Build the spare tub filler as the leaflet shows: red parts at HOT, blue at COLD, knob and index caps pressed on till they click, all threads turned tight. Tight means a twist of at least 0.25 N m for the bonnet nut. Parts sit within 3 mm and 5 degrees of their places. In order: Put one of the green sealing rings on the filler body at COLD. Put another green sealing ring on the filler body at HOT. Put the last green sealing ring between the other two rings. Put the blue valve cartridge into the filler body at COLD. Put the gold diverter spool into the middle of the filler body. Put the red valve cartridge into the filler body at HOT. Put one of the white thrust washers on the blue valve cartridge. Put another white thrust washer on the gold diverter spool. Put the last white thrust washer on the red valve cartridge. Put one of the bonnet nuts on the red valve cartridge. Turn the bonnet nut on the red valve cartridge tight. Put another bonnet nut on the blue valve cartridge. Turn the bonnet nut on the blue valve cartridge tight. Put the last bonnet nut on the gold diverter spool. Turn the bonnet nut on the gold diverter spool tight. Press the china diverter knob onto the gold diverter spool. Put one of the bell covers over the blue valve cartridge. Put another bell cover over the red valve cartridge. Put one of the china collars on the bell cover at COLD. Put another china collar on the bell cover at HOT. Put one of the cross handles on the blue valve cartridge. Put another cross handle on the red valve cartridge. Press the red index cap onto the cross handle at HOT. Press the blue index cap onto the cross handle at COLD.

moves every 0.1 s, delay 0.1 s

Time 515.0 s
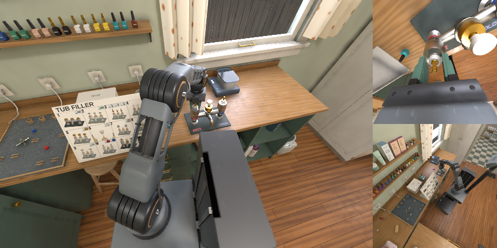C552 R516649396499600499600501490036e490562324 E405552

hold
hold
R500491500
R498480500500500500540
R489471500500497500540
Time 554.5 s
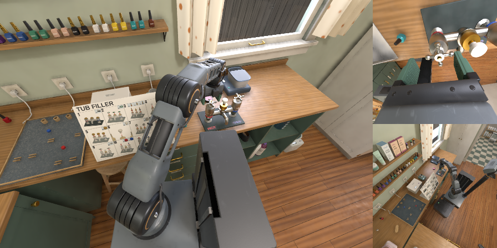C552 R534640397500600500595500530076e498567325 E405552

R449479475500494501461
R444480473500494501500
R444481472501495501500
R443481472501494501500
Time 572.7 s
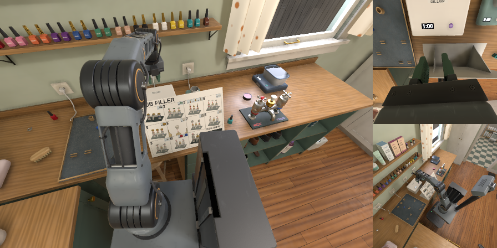C552 R462611401492599515590501543031e468547310 E405552

R440521494500496500500
R442524491500495500500
R444527489500495501500
R446530489500495501500
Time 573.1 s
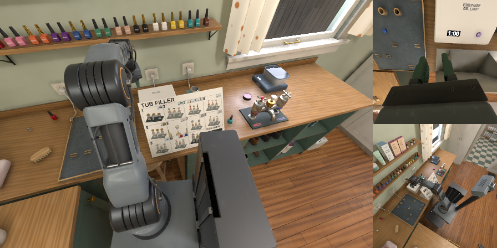C552 R436619399492599514588500548031e459549312 E405552

R447533489500495500500
R448536489501495500500
R449537489501495501500
R451538490500495501500
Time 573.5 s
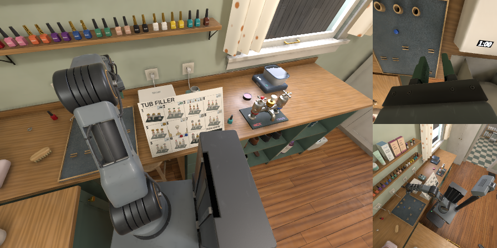C552 R413634394491599514584500554031e449553315 E405552

R452539491500495500500
R452541491500496500500
R452541491500496501500
R454541491500496501500
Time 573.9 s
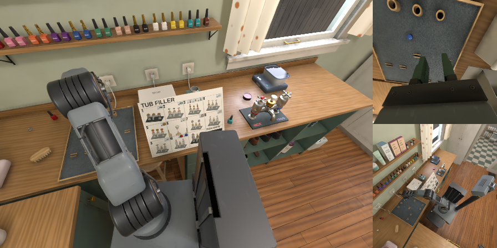C552 R392650390491599513580500560031e437563320 E405552

R457540492501496501500
R465536493501497500500
R474531495500498500500
R484524498
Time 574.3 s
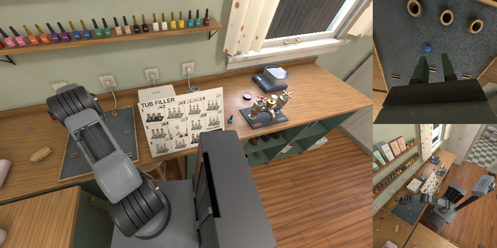C552 R374667387490599513577500564031e426576323 E405552

R492516499
R498508500
R500502500
hold
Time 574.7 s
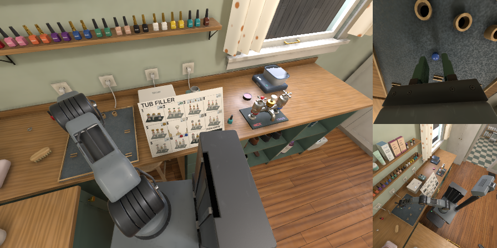C552 R370675386490599512576500565031e422583324 E405552

hold
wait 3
R500509500
R500517500
R500519500
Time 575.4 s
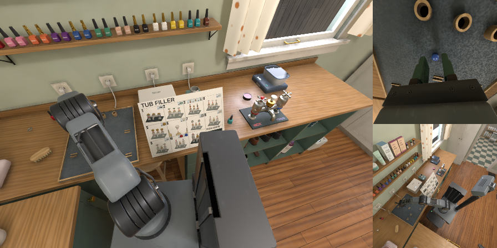C552 R370676386489599512576500565031e422583324 E405552

R500514500
R500508500
R500503500
hold
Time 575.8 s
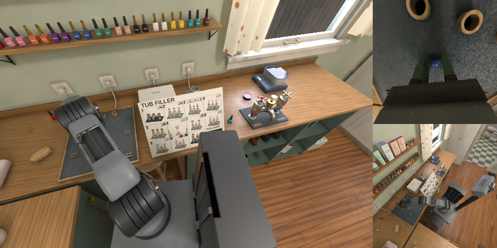C552 R370682386490599512576500565031e421587325 E405552

R500500499500500500469
hold
R500500500
hold
hold
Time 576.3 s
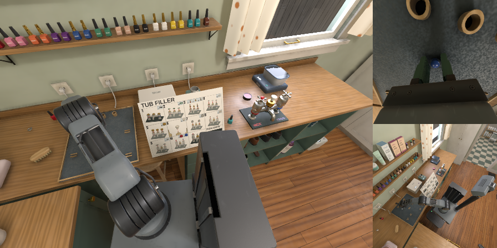C552 R370683386490599512576500565023e421587325 E405552

hold
hold
hold
R502491501
R507482502
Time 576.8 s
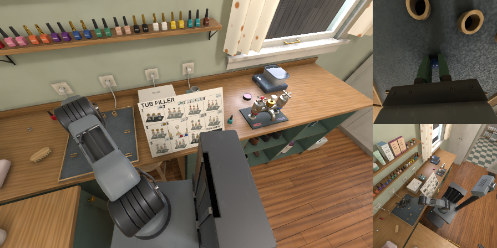C552 R370682386490599512576500565018e421587325 E405552

R519472504500502501500
R532467506500505500500
R541461508500506500500
R544458509500506499500
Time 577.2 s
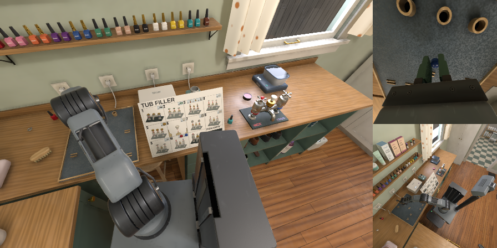C552 R380670388489599513579500561018e427577324 E405552

R545457509500507499500
R545457509499507499500
R545457509499506500500
R546457509500506500500
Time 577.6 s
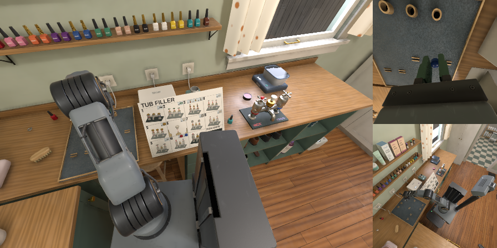C552 R396654391491599514584500554018e439563320 E405552

R547458509500507499500
R547458509500507499500
R547460510500507499500
R549461509499507500500
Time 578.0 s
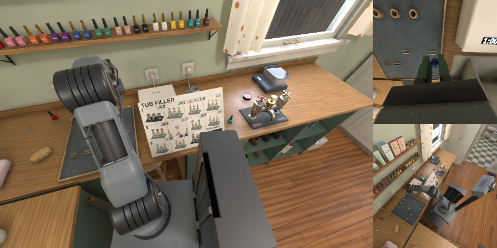C552 R416636395492599515589500546018e450553315 E405552

R550462509499507500500
R551463508500507499500
R551466508500507499500
R550469507500507500500
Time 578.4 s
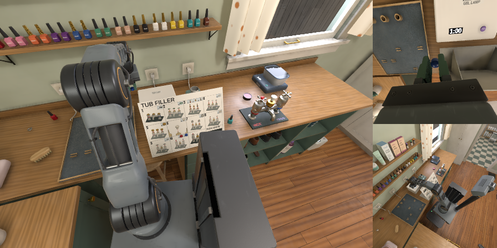C552 R437619398493599515593500537018e459548311 E405552

R544475506500506500500
R536481505500504499500
R525487503500503499500
R516492502500502500500
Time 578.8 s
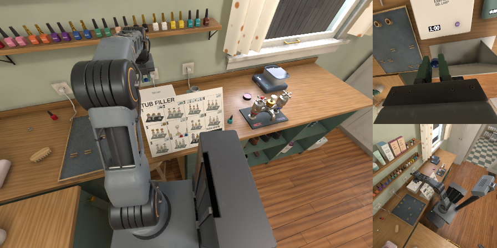C552 R456608401495599516596500529018e466547309 E405552

R507497501500501500500
R502499500
R500500500
hold
hold
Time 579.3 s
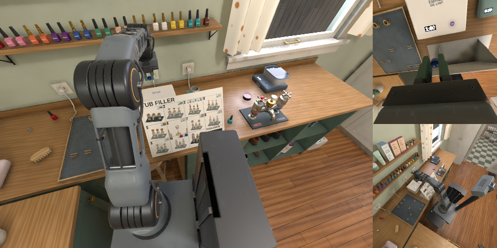C552 R460606401495599516596500527018e467546309 E405552

B496500500
B489500500
B480500500
B471500500
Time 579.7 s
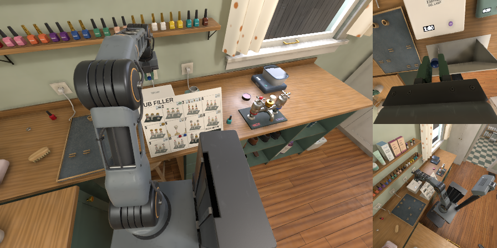C552 R460606401495599516596500527018e466546309 E405552

B463500500
B456500501
B449500501
B444500501
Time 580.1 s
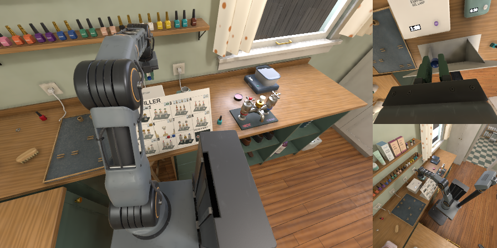C552 R460606401495599516596500527018e465546309 E405552

B438500500
B434500501
B431500501
B429500501
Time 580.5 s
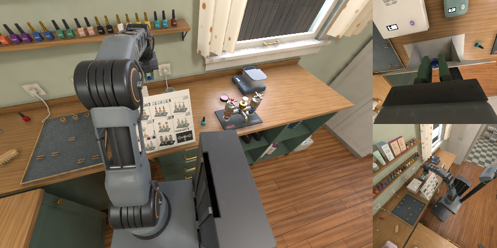C552 R460606401495599516596500527018e463546309 E405552

B428500501
B428500501
B429500500
B432500500
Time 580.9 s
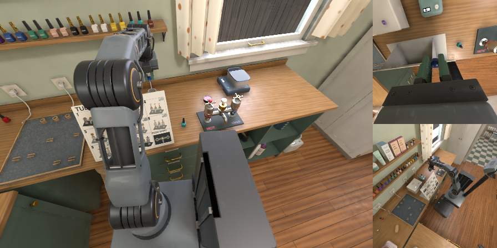C552 R460606401495599516596500527018e463546309 E405552

B434500501
B438500501
B443500501
B449500500
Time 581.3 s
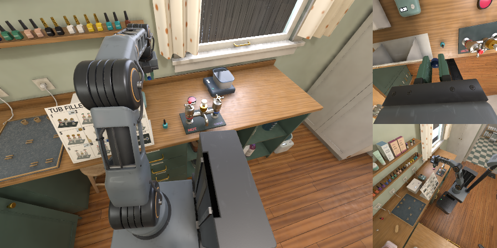C552 R460606401495599516596500527018e467546309 E405552

B456500500
B463500500
B471500500
B479500500
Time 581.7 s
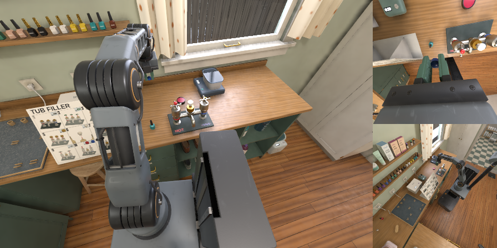C552 R460606401495599516596500527018e465546309 E405552

B488500500
hold
hold
R508502500
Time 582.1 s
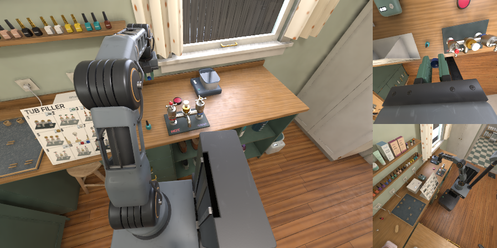C552 R460606401495599516596500527018e467546309 E405552

R521505501
R536511502
R547518503500499500500
R554524503
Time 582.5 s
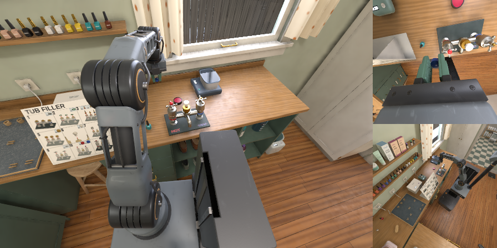C552 R471609402495599516596501527018e470547310 E405552

R557528503
R558529503500499499500
R558529504
R557529505500499500500
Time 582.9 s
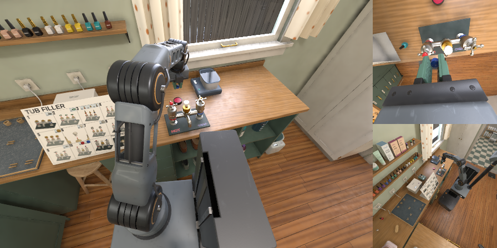C552 R496621403495599515596501529018e478550314 E405552

R555528506500499500500
R548524507
R539518506500499499500
R527512505
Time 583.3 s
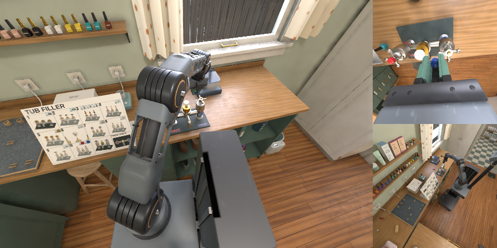C552 R517632405494599515595501530018e489558321 E405552

R517508503
R508504502
hold
hold
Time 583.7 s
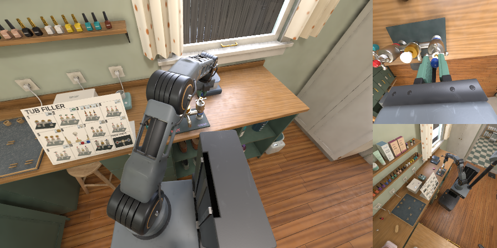C552 R524635406495599515595500531018e493563324 E405552

hold
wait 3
R500506499
R501511499
R501512500
